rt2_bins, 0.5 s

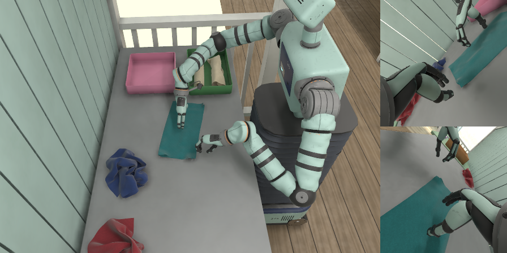R 514 24 56, 1 1 -100, 17 99 1, 68, tips 13 0 105, 18 80 105, 4 82 105. L 428 213 83, 26 0 -96, -95 17 -26, 18, tips 13 -24 104, 18 -55 106, 3 -55 106. Base. Camera 483 920 1067, 0 -65 -76, -100 2 -2

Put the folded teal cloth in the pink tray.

0 128 128 110 128 128 128 100 128 135 128 128 123 128 128 125 128 128 128 128 128 128 128 197 128 128 128 128 128 128 128 128 128 128 128 128
